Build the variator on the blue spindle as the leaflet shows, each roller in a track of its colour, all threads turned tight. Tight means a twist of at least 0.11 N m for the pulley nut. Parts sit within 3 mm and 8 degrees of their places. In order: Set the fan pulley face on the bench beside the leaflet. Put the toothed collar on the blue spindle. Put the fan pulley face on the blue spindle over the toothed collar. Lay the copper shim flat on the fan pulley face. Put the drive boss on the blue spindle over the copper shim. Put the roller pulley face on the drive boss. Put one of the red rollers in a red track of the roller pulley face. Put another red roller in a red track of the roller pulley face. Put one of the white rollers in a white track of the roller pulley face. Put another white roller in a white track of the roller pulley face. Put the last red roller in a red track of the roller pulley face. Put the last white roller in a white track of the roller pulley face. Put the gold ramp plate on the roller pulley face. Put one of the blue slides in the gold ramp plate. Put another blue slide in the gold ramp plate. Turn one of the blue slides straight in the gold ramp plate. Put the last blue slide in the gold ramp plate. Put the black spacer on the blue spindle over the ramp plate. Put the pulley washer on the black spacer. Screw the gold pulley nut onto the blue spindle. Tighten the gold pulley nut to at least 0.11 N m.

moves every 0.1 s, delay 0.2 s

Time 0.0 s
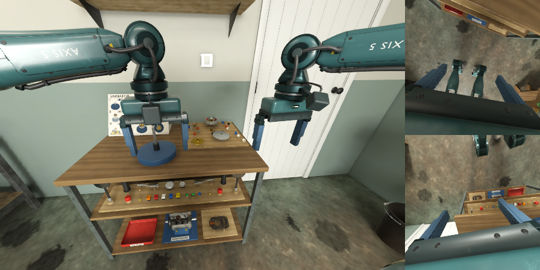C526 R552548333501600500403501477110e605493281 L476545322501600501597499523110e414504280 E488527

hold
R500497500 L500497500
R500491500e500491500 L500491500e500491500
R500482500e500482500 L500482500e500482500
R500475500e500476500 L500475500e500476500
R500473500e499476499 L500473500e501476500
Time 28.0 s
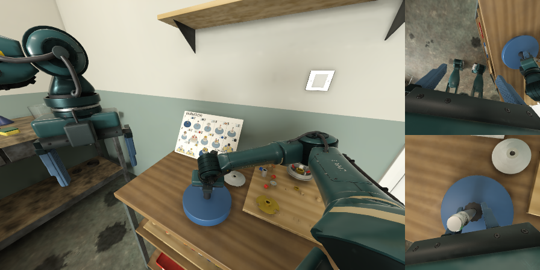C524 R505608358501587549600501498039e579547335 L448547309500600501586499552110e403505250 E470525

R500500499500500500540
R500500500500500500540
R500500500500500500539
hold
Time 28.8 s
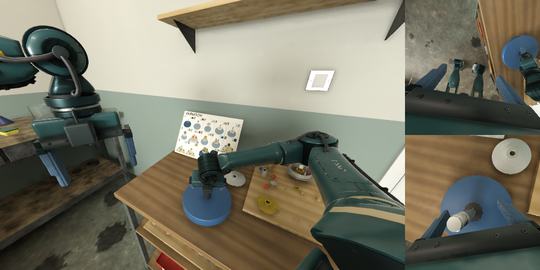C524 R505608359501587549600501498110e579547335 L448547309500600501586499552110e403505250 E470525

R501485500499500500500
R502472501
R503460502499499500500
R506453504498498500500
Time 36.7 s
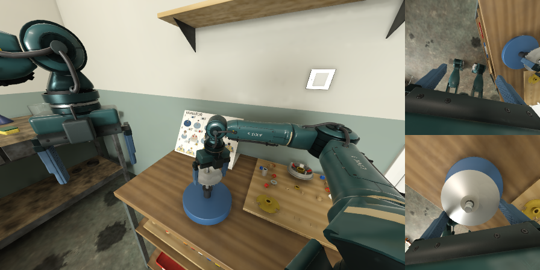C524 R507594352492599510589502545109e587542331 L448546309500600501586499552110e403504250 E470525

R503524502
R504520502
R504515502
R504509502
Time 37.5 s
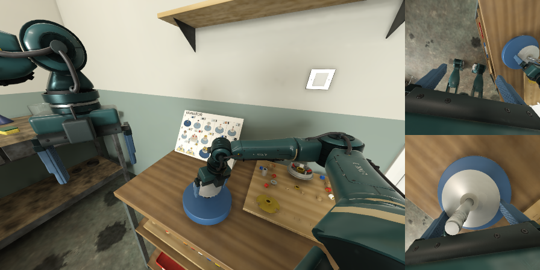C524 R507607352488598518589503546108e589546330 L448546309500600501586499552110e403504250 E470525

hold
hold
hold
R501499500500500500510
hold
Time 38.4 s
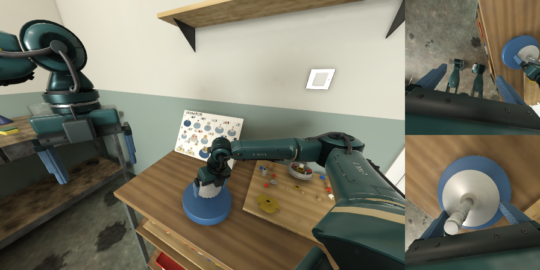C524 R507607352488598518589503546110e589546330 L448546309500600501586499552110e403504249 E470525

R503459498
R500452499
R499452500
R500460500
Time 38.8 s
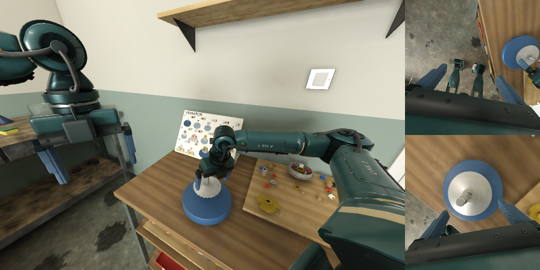C524 R509593351489597519590502544110e590543329 L448546309500600501586499552110e403504249 E470525

R500470500
R500483500
hold
hold
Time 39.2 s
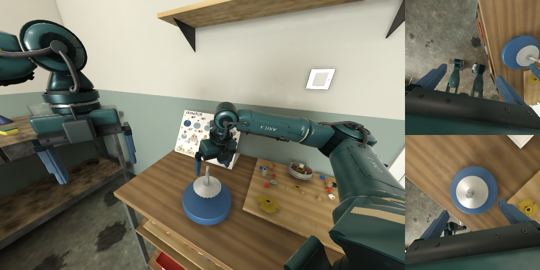C524 R509578351489597519590502544110e589538329 L448546309500600501586499552110e403504249 E470525

hold
hold
R508498505500502500460
R517497512500505501460
R529503520501510501460e520501486
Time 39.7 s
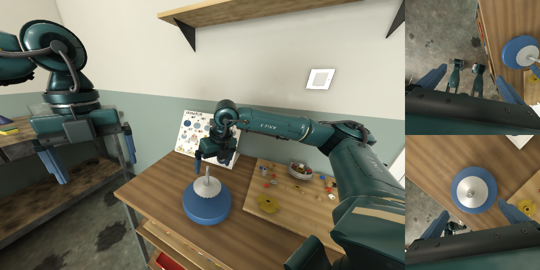C524 R509577351489598519590502544110e589538329 L448546309500600501586499552110e403504249 E470525

R537513526501513500460
R542518529501515500460
R543519530502515500461
R543519530502515500500
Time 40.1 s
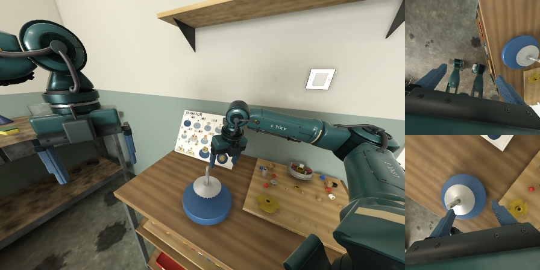C524 R522580360491597522595502530077e596539325 L448546309500600501586499552110e403504250 E470525

R543518530502515500500
R544518530502515500500
R544518530502515500500
R543518530501515500500
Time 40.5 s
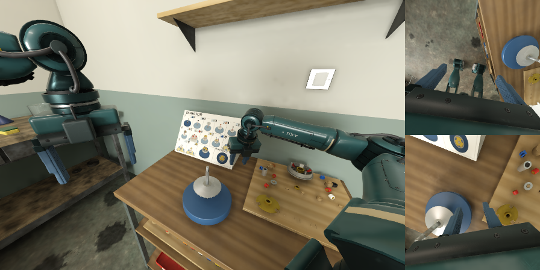C524 R540588373496597525600502509042e604543318 L448546309500600501586499552110e403504249 E470525

R543518530501514499500
R543519530502514499500
R544519530502515499500
R544518529502515499500
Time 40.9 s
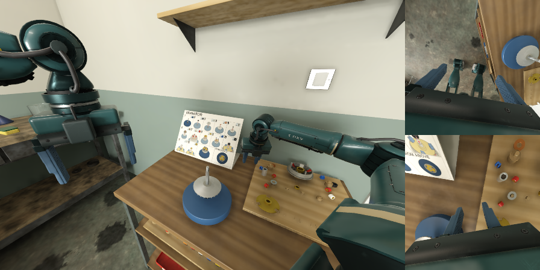C524 R560596387503596527599501486042e607545314 L448546309500600501586499552110e403504249 E470525

R544518529502515499500
R544518529502515499500
R544518530502515499500e490501512
R544518530502515499500e487501515
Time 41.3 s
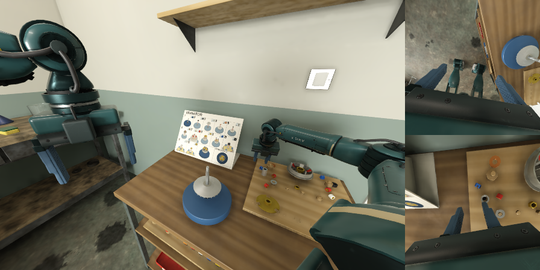C524 R575603398509596528595501467042e607546315 L448546309500600501586499552110e403504249 E470525

R543517530502515499500e482502518
R541516529502514499500
R539514528502513499500
R530514521501510499500
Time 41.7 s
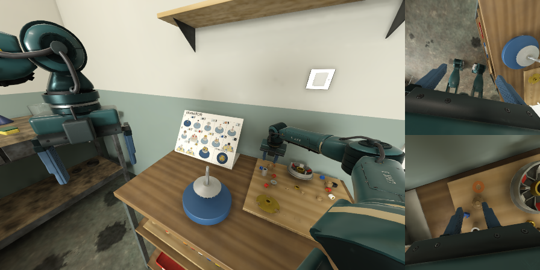C524 R593611410516595527585501448042e601546321 L448546309500600501586499552110e403504249 E470525

R520513515501507499500
R509508508
hold
hold
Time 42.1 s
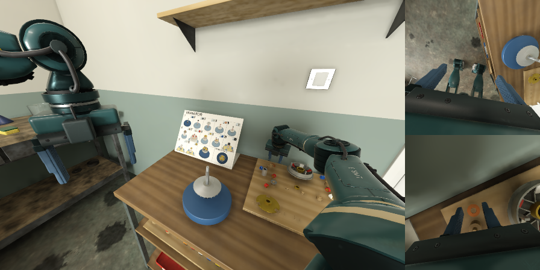C524 R605617418520595525578500437042e589550329 L448545309500600501586499552110e403504249 E470525

hold
hold
hold
R498505499
R497510498500501500500
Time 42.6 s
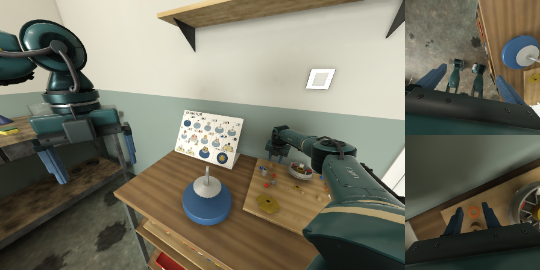C524 R605617418520595526578501437042e588551330 L448546309500600501586499552110e403504249 E470525

R496512497
R497510498
R498509499
R499508500
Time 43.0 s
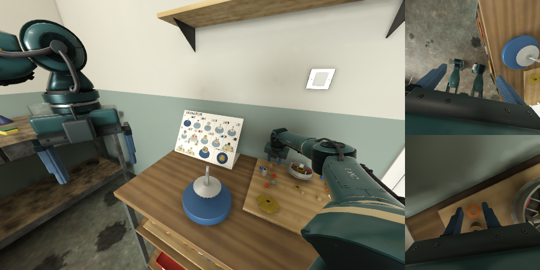C524 R603621417520595526577501437042e588552330 L448546309500600501586499552110e403504249 E470525

R500505500
R500502500
hold
hold
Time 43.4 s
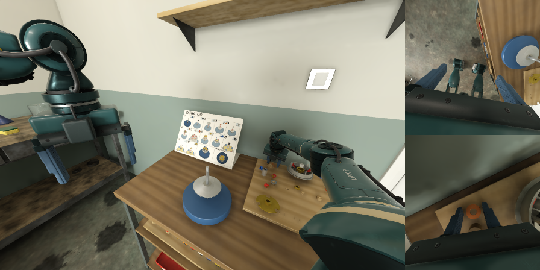C524 R603623417520595526577501437042e588553330 L448546309500600501586499552110e403504250 E470525

R500501500499500499489
hold
R500501500500500500500
hold
hold
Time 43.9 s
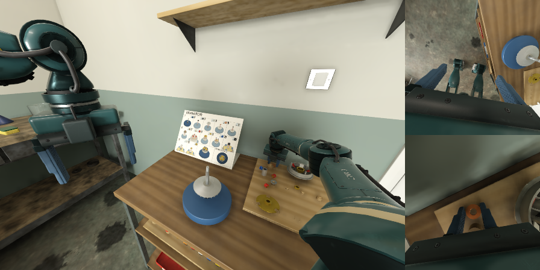C524 R603623417521595525577499437031e587553330 L448546309500600501586499552110e403504250 E470525

hold
R500499500
R500495500
R501494500
R500496500
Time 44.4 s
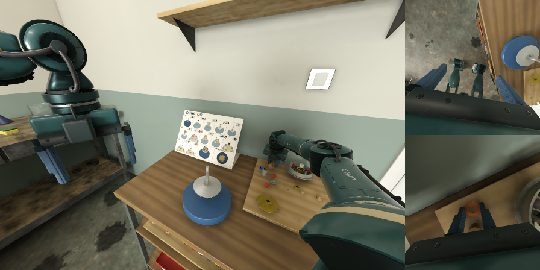C524 R603623417521595525577500437031e588553330 L448546309500600501586499552110e403504249 E470525

hold
hold
hold
R503501504500500500509
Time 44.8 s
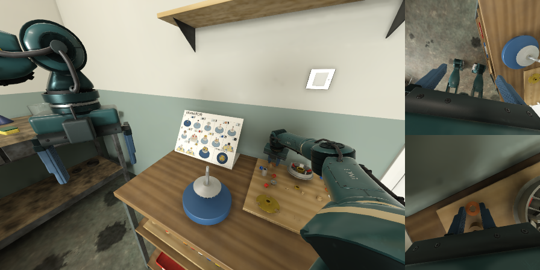C524 R603622417521595525577500437031e588553330 L448545309500600501586499552110e403504249 E470525

R505502506
R503503505
R502503502
R501503500
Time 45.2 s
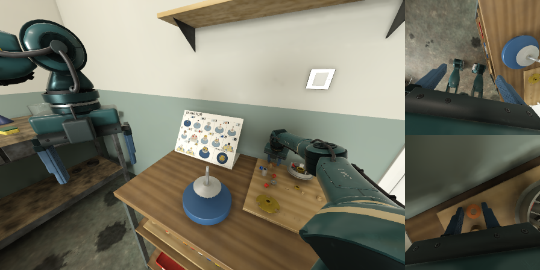C524 R604622418521595525577500437040e585554331 L448546309500600501586499552110e403504249 E470525

R500503500
R500502500
R500501500
hold
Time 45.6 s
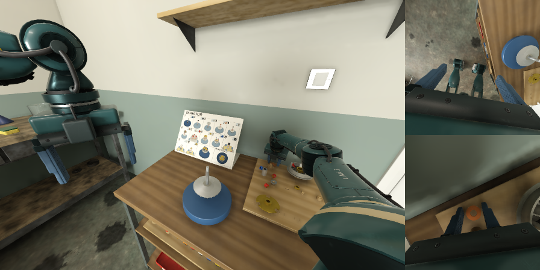C524 R604623419521595525577500437040e584555332 L448545309500600501586499552110e403504249 E470525

hold
R500501499500500500497
R499501499500500500496
hold
R499501500500500500497
hold
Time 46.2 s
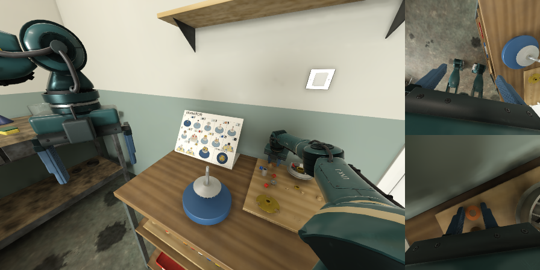C524 R604623418521594525577500437036e584555332 L448545309500600501586499552110e403504250 E470525

R499501501500500501497
hold
R500501500500500500497
R500501500
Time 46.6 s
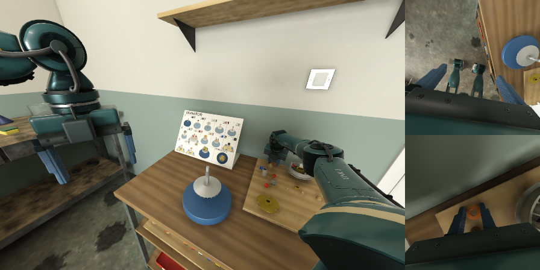C524 R604623419521595525577500437031e584555332 L448545309500600501586499552110e403504250 E470525

hold
R500501500500500500496
R500497500500500501509
R500494500
R500494500500500500500
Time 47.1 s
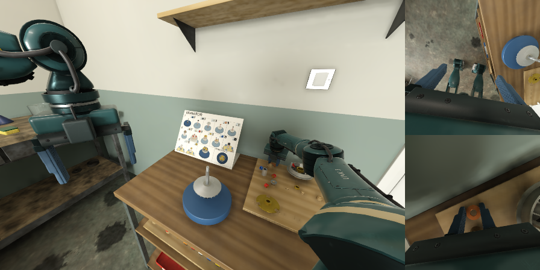C524 R604623418521595525577500437030e584555332 L448546309500600501586499552110e403504250 E470525

hold
R501499500
hold
hold
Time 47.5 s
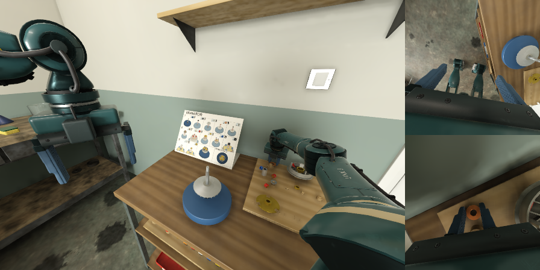C524 R604622418521595525578500437031e585554331 L448545309500600501586499552110e403504249 E470525

hold
R499488499
R496474497500499500500
R488464491500498501500
R477462485500496501500
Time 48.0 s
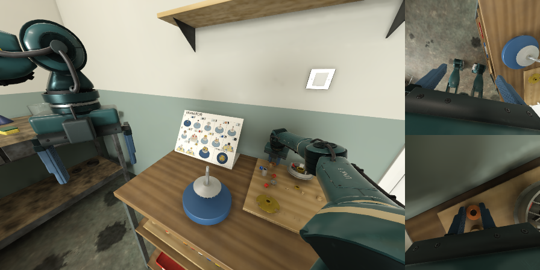C524 R604620418521595525577500437031e586553331 L448546309500600501586499552110e403504249 E470525

R467468478499495500500
R460477473499493500500
R456483471499493501500
R455484471499493501500
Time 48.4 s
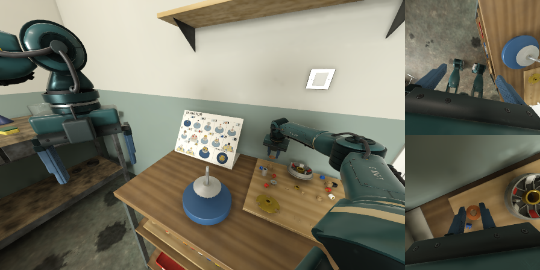C524 R596605413520594527580500441031e597546324 L448546309500600501586499552110e403504250 E470525

R455485471499493500500
R455485471499492500500
R455485471499492501500
R455485470499492501500
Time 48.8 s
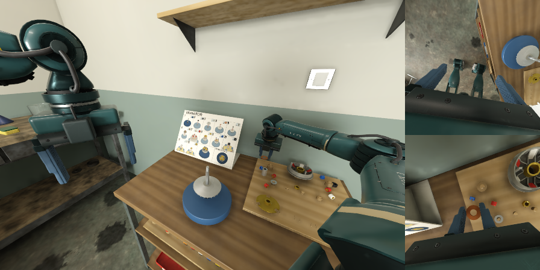C524 R579598401517594528586500449031e604544318 L448546309500600501586499552110e403504249 E470525

R455485470499493500500
R455484471499493500500e495494504
R454484471499492500500e492492507
R455484471499492500500
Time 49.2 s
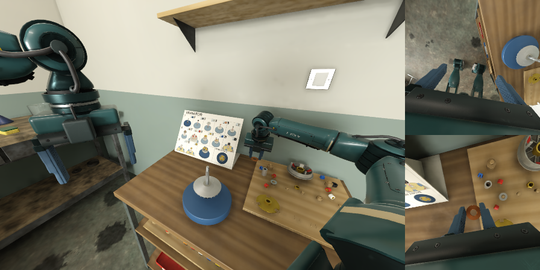C524 R561591388514594530591500458031e605544317 L448546309500600501586499552110e403504249 E470525

R456485471499493500500
R456484471499493501500
R456484471499493500500
R456484471500493500500
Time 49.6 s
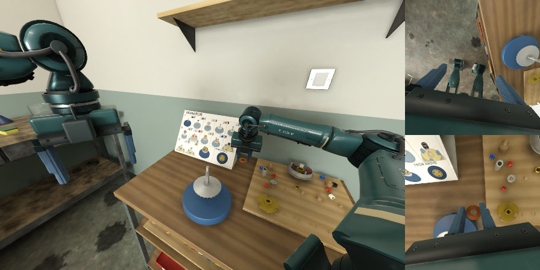C524 R543584376511594531595500468031e602541320 L448546309500600501586499552110e403504249 E470525

R456484471500492500500
R457484471499492500500
R457485472499493500500e471486517
R460489473500494500500e471486515
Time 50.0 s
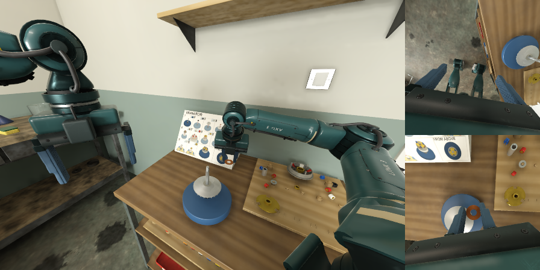C524 R525577364507594532598500478031e593538327 L448546309500600501586499552110e403504249 E470525

R471500481500495500500
R484510489
R494511496
R499505499
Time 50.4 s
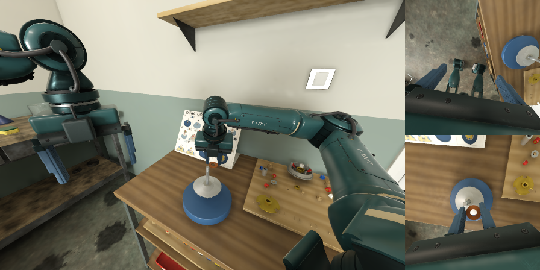C524 R509573353504594533599500487031e582533333 L448545309500600501586499552110e403504250 E470525

hold
hold
hold
R498501509
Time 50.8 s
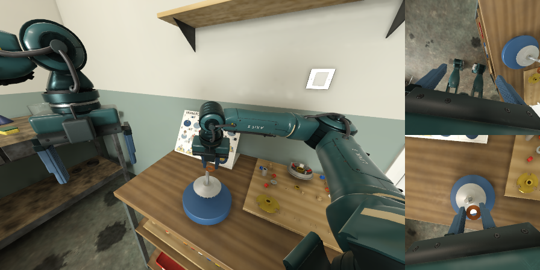C524 R508576352504595532599500488031e581534333 L448545309500600501586499552110e403504249 E470525

R495502517500499500500
R494503519
R495503515
R498505509
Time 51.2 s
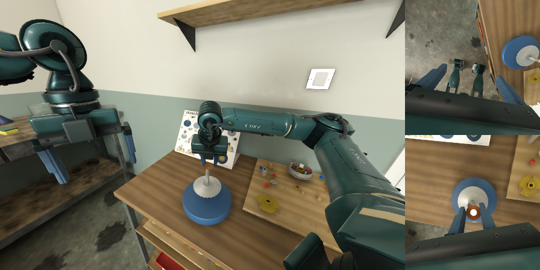C524 R506577356504595532599500488031e580534334 L448545309500600501586499552110e403504249 E470525

R500508503
R500511501
R500513500
R500516500
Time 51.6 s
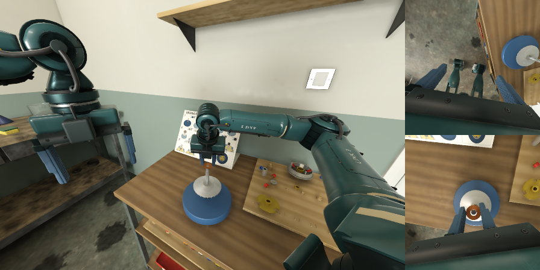C524 R505579359504595532599500489031e578535334 L448545309500600501586499552110e403504249 E470525

R501518500
R500524500
R501530500
R501533500e501507500
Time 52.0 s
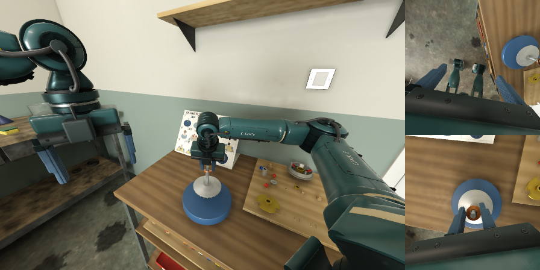C524 R505586359503595533599501489031e579538334 L448545309500600501586499552110e403504250 E470525

R501530501e501506500
R501521500e499507501
hold
hold
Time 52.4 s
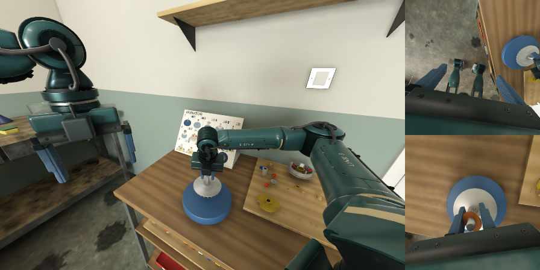C524 R505597359503595533599500489030e579540335 L448545309500600501586499552110e403504249 E470525

hold
R502501500
hold
R500500500
hold
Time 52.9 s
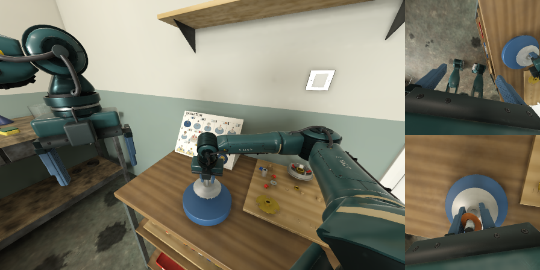C524 R505600359503595532599500489030e579543335 L448547309500600501586499552110e403505250 E470525

hold
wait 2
R501500500500500500512
hold
R500500500
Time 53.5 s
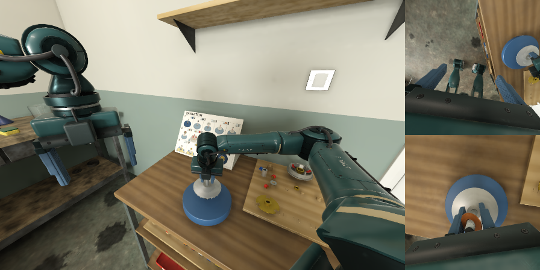C524 R505600359504595532599500489030e579543335 L448547309500600501586499552110e403505250 E470525

hold
hold
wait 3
R498496500496490501504
R497492500493479501500
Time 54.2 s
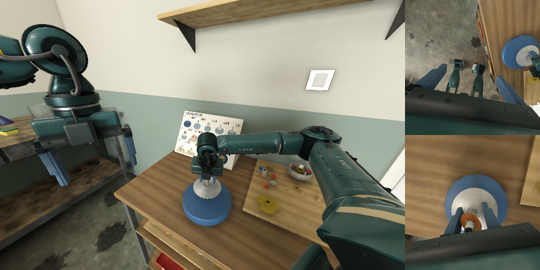C524 R505601359504595532599500489042e579543335 L448547309500600501586499552110e403505250 E470525

R497488500490471500500
R497487499489467498500
R497487498488465497500
R497489497488465496500
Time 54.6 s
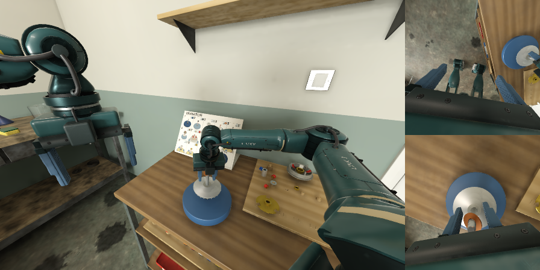C524 R504597359496598521598500519046e581543334 L448547309500600501586499552110e403505250 E470525

R498490497489465494500
R499490498490465493500e482492507
R499491498492465491500
R500492498493466490500
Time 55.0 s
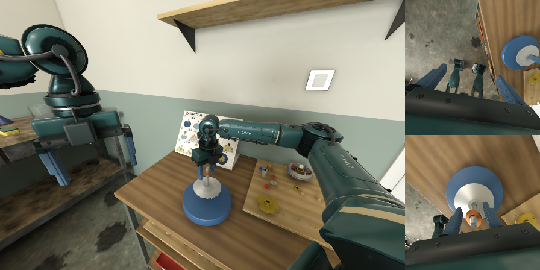C524 R503593358498600502577500564046e578542335 L448547309500600501586499552110e403505250 E470525

R501493497494466489500
R501493498495465489500
R501495498496465488500
R501496498498466488500e479484503
